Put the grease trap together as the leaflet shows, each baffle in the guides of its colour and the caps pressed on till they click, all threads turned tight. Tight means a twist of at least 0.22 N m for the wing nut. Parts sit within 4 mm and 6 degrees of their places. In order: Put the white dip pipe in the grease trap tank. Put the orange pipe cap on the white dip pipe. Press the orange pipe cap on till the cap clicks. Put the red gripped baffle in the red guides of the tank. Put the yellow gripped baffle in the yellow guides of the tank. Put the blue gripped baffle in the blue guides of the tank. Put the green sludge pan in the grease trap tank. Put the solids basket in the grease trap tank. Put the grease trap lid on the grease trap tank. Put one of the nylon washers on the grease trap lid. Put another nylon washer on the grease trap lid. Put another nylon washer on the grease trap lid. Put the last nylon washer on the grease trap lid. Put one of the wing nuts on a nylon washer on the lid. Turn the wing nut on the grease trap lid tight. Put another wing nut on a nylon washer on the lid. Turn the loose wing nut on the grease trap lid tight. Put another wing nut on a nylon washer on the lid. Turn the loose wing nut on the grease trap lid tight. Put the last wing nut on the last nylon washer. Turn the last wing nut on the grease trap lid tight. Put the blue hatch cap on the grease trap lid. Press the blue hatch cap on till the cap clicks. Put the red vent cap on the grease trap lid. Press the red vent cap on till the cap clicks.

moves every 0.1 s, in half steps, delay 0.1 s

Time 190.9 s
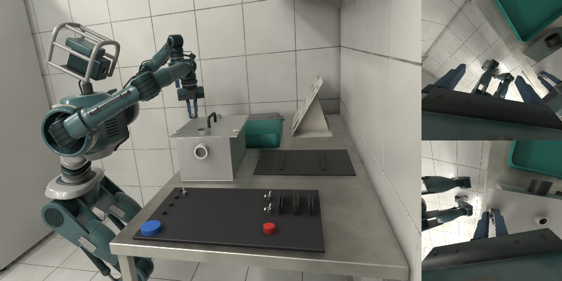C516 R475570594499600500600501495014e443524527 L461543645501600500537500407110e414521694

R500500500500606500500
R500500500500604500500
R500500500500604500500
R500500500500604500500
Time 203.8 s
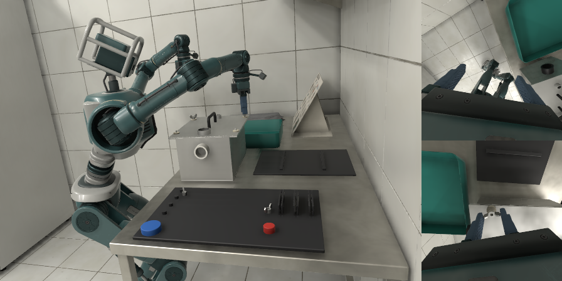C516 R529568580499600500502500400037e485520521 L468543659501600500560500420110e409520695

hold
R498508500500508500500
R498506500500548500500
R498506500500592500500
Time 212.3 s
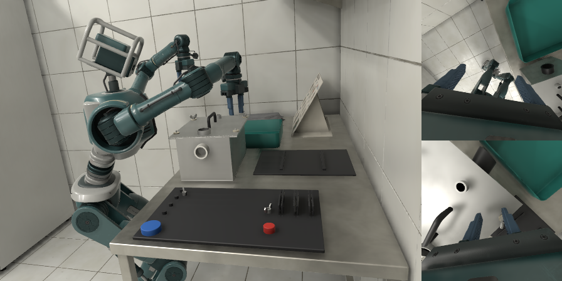C516 R522568582499600500578501562043e487525516 L467543659501600500560500420110e409520695

R539502471500470500500
R533502460500470500500
R525500459500474498500
R511500495500484498500
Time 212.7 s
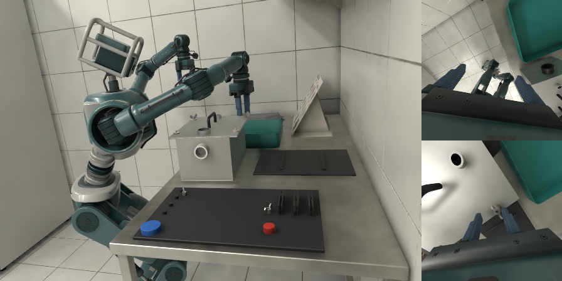C516 R530569575499600500561501579044e488527514 L468543659501600500560500420110e409520695

R498500534
R495504541500498500500
R498508518
hold
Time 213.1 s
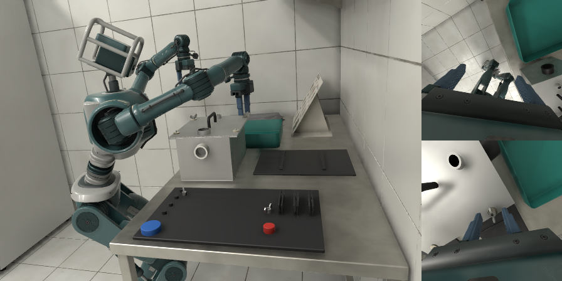C516 R529569581499600500558501581044e488527519 L467543660501600500560500420110e409520695

hold
hold
R500506500500494500500
R500510500500488500460
R500508500500490500460
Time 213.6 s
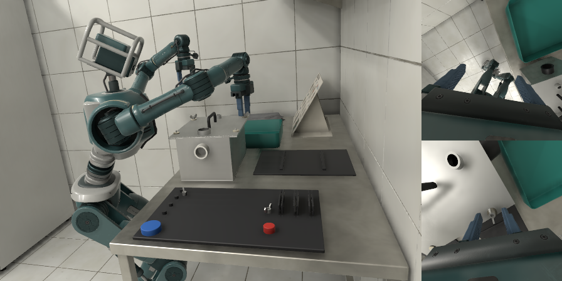C516 R529570580499600500556500583044e488528519 L468543659501600500560500420110e409520695

R500502500500496500460
R500500500500498500467
hold
hold
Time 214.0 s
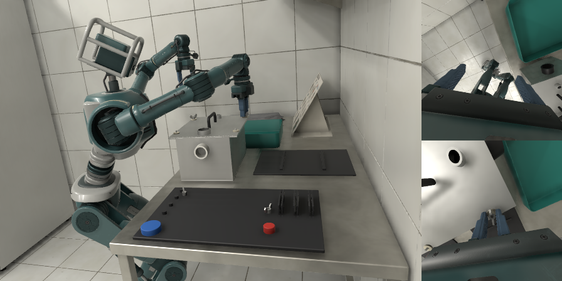C516 R529571580499600500553500585015e489529519 L468543659501600500560500420110e409520695

R500500500500508500500
R500500500500550500500
R500500500500594500500
R500500500500620500500
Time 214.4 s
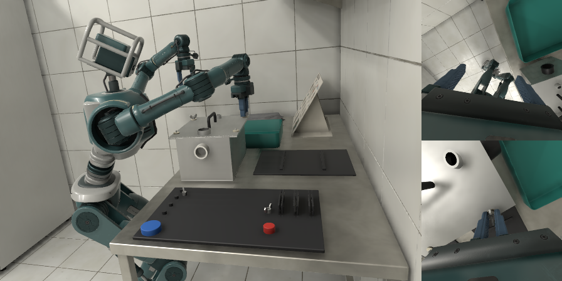C516 R530571580499600500571500570014e488528519 L468543659500600500560500420110e409520695

R498500498500624500500e494484501
R498500498500624500500
R498500498500622500500
R498500500500624500500
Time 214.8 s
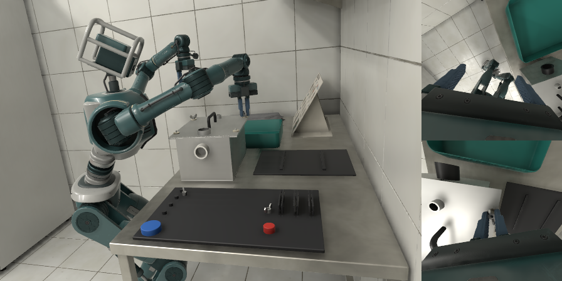C516 R530571580500600500600500502014e487526519 L468543659500600500560500420110e409521695

R498500500500624500500
R498500500500624500500
R498500500500618500500
R498500500500578500500
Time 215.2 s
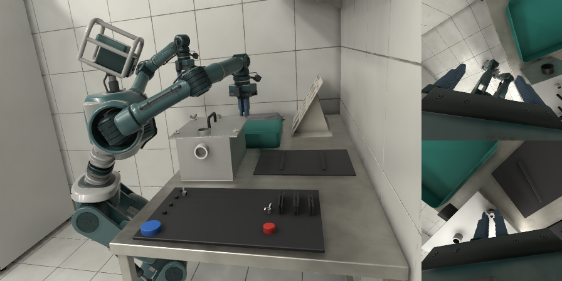C516 R530571580500600500558500418014e486523519 L468543659500600500560500420110e409520695

R498500500500534500500
hold
hold
R498500500500506500510
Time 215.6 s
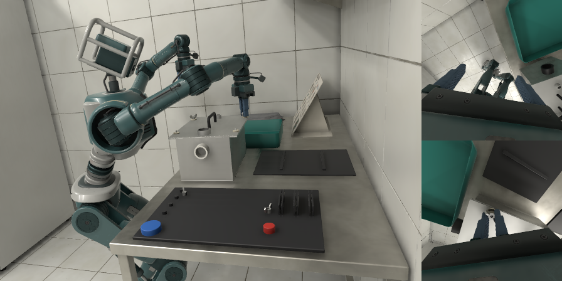C516 R530571580500600500538500408014e486523520 L468543659500600500560500420110e409520695

R498500500500504500509
hold
R502500500500502500500
hold
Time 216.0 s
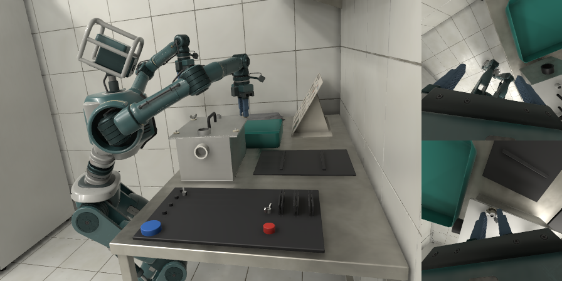C516 R529571580500600500537500407023e486523520 L467543659501600500560500420110e409520695

hold
hold
R500474500
R500444496500502500525
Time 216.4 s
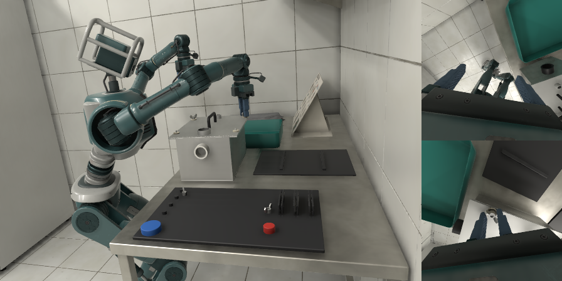C516 R530571580499600500536500407023e486523520 L468543659500600500560500420110e409520695

R500416482500508500500
R499414460500518500500
R501454423500524500500e488468437
R501506391500526500500e493482394
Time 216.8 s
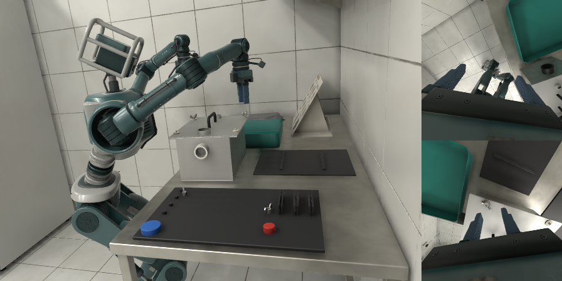C516 R529554572500600500526500403048e483516516 L467543659501600500560500420110e409520695

R503540375500526500500
R501548375500528500500
R502546379500528500500
R502546379500526502500
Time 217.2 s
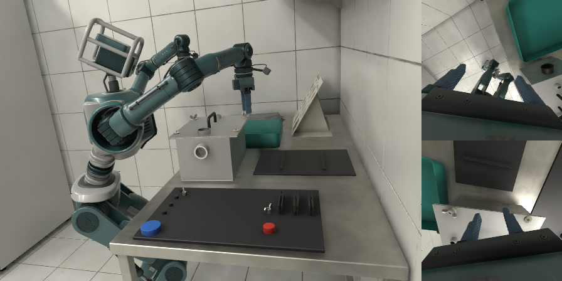C516 R530562550500600500509500400048e481516496 L468543659500600500560500420110e409520695

R501546377500526502500
R501546377498526500500
R501546377498528500500
R502546379500528500500e461528424
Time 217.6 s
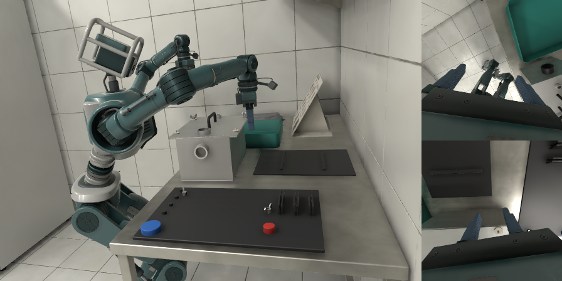C516 R530572524500600500490500401048e476522475 L468543659501600500560500420110e409520695

R501546377500526500500e457528429
R502544379498526500500e458530437
R502546379498526500500e459534442
R502548379500526500500e460534448
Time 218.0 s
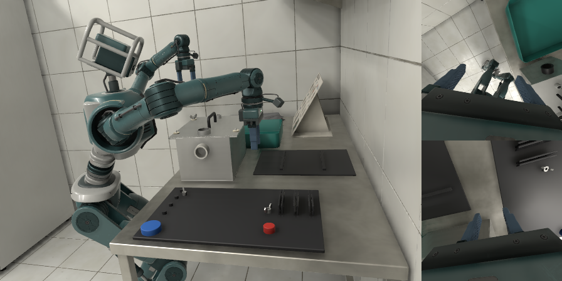C516 R530583495499600499468499405048e465530457 L468543659501600500560500420110e409520695

R501546377500526500500
R502544379500528500500
R502546379498528500500
R500544383498526500500
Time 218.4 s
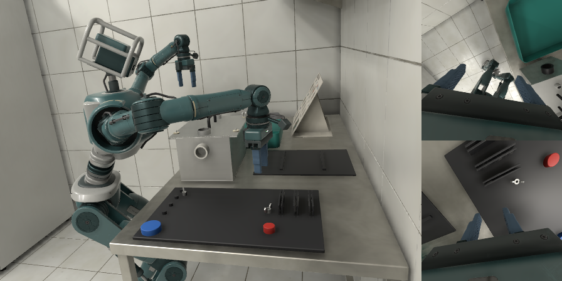C516 R530592470499600500450499413048e458537449 L468543659501600500560500420110e409520695

R500536403498520500500
R501528427500516500500
R501516458
R501508476500504498500
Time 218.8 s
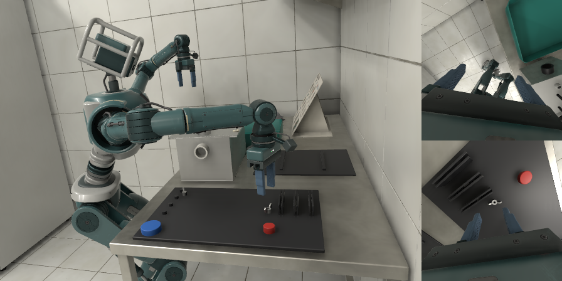C516 R530598454499600500440499420048e456541447 L468543659501600500560500420110e409520695

hold
R500502496498502500500
hold
hold
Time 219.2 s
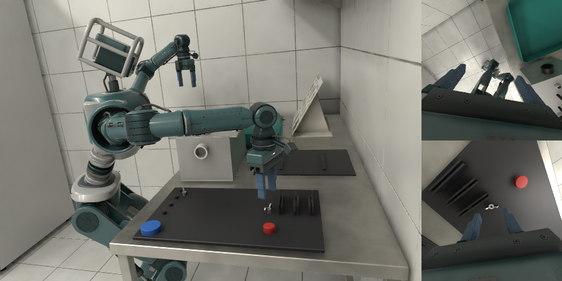C516 R530599452499600499439499421048e455542446 L468543659501600500560500420110e409520695

R500500502
hold
R500502502502502500500
R500518500502510500500
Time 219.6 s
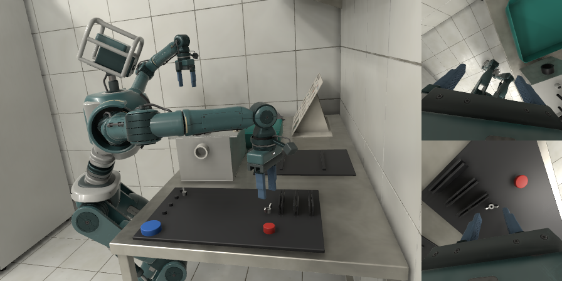C516 R530599452499600499439499421048e455542446 L468543659501600500560500420110e409520695

R498536500500518500500
R498546502500514500500
R500544502e502502502
R500536500e504502502
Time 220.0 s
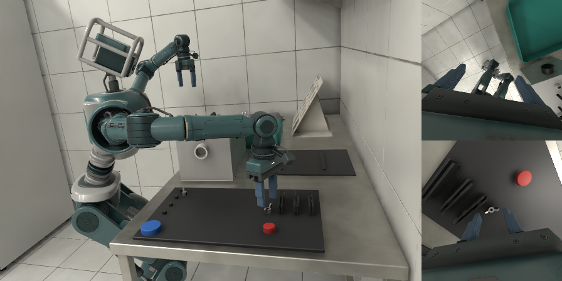C516 R529606452499600499432499426048e455543446 L468543659501600500560500420110e409520695

R500524500
R500514500
hold
R500500500
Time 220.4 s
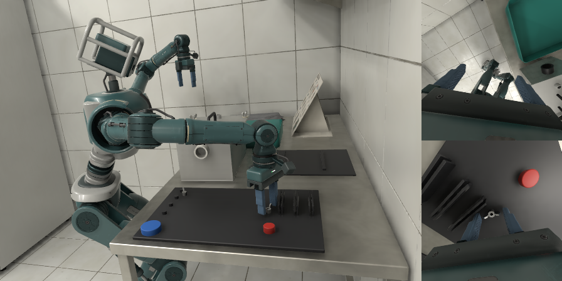C516 R529611452499600499432499426048e456544446 L468543659501600500560500420110e409520695

R500500500500500500460
R500500500500500500460
R500500500500500500460
R500500500500500500490
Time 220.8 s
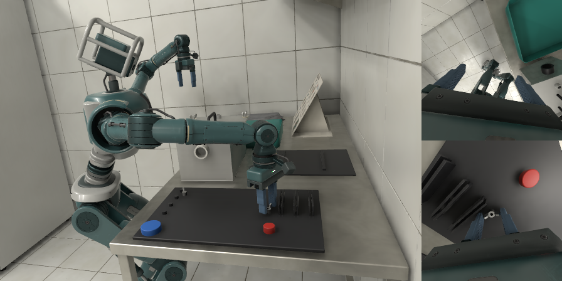C516 R529611452499600499432499426037e456544446 L468543659500600500560500420110e409520695

R500500500500500500490
R500500500500500500490
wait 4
R500476500500494500500
R500448500500486500500
R500414500500478500500
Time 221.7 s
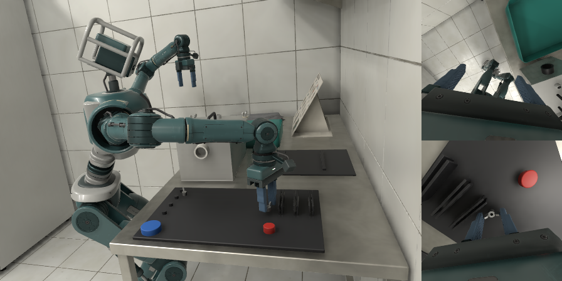C516 R529606452499600500436499423037e455543446 L468543659500600500560500420110e409520695

R500392500500474500500
R501380506500470500500
R497382512500468500500
R493386529498468502500e506456517
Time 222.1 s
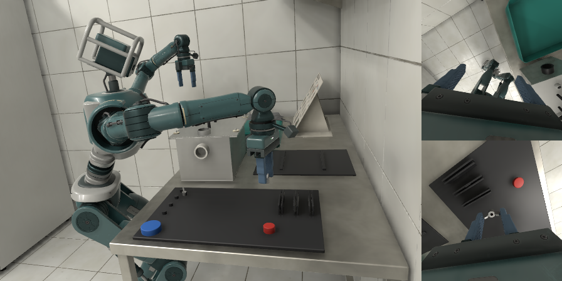C516 R529583454500600500453500412037e455537447 L468543659500600500560500420110e409520695

R488394548498470502500e506454519
R483414573500470500500e504462516
R477436591502470500500
R474458604500470500500
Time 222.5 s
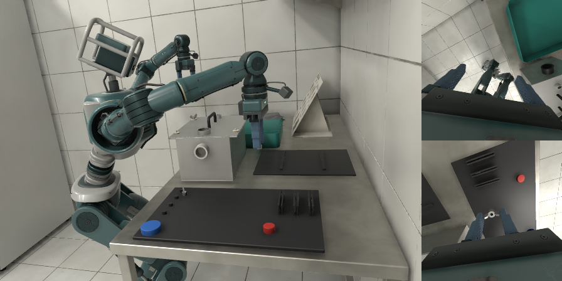C516 R527565465500600500471499404037e456530450 L468543659500600500560500420110e409520695

R473476612500470502500
R472490618500468502500
R472498618502468500500e517480522
R472502616502470500500e519476528
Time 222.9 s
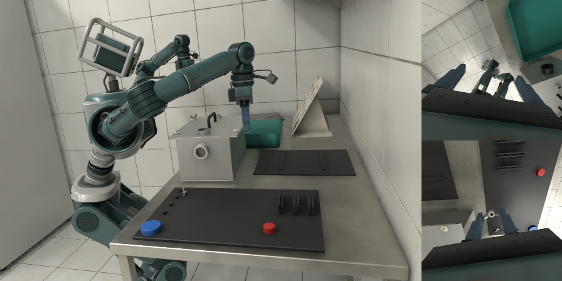C516 R521561492499600499496499400037e459525454 L468543659500600500560500420110e409520695

R472502616502470500500
R472502618500470500500
R471506614500470502500
R477508593502474502500
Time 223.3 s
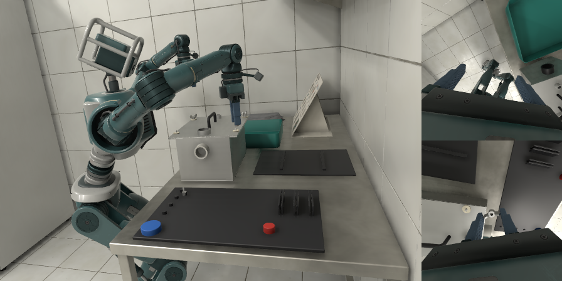C516 R516561513500600499515499401037e463522460 L468543659500600500560500420110e409520695

R482510569502482500500
R491510539502490500500
R496508519500494500500
R499504506
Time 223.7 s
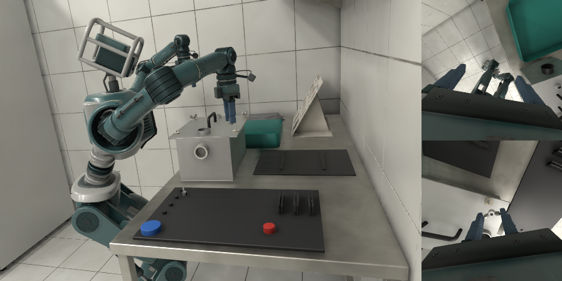C516 R513563526499600500527500404037e468520466 L468543659501600500560500420110e409520695

hold
R500500500
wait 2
R515506504e503496508
R525510507e510496515
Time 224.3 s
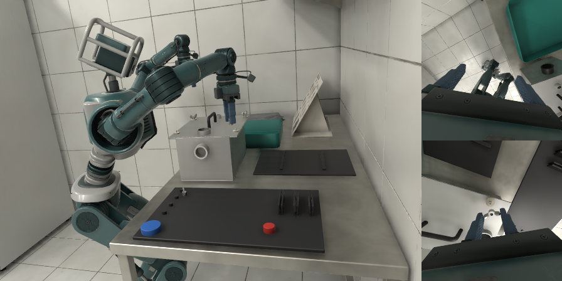C516 R513563526499600500527500404037e469519467 L468543659501600500560500420110e409520695

R521510506
R508510501
R500508500
R500506500
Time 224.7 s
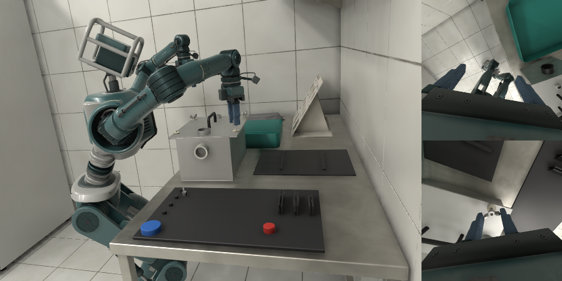C516 R516565527499600499527500404037e470519469 L468543659501600500560500420110e409520695

R500506500
R500506500
R500506500
R500508500
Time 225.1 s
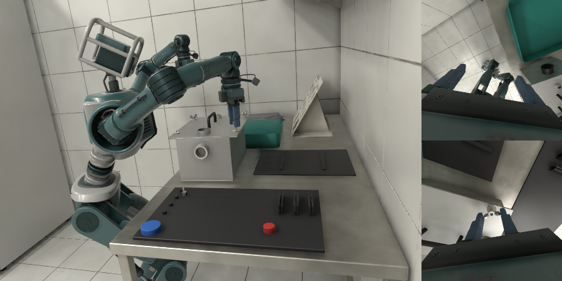C516 R516567527499600499527500404037e470520468 L468543659501600500560500420110e409520695

R500508500
R500508500
hold
R498506500502508500500
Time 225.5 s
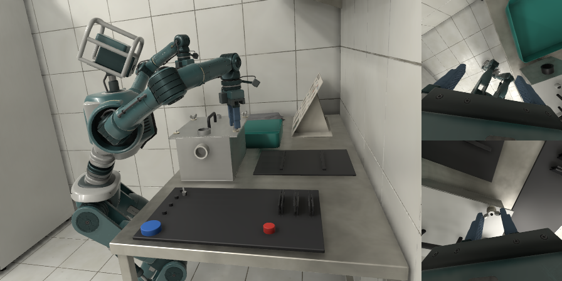C516 R516568527499600499527500404037e470520468 L468543659501600500560500420110e409520695

R498504500502548500500
R498504502500592502500
R498502502500618502500e493480509
R500502502500616502500
